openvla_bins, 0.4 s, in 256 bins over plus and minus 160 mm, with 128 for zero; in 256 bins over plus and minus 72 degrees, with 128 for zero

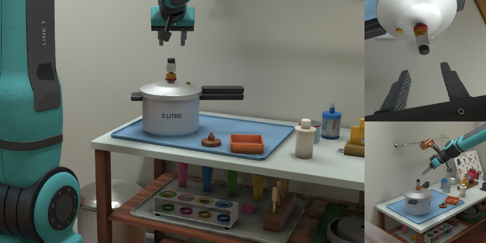R -28 -222 1607, -3 47 88, -100 0 -3, 48. Camera 488, 1 -96 -27

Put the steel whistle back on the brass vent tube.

done
